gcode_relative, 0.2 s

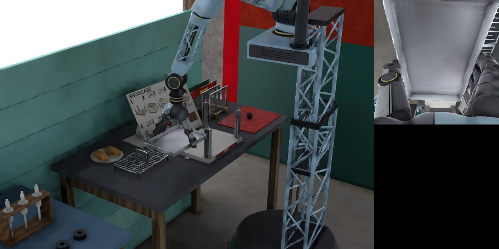R 373 529 175, 1 1 -100, 99 -13 1, 152, tips 0 -98 173, 30 98 174, 0 98 174, -30 97 174. Base. Camera -816 2552 1275, 45 -80 -40, -87 -49 0

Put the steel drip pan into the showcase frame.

G91 G1 X10.3 Y-17.0 Z39.8 A-0.3 B0.1 C0.5 S152.3
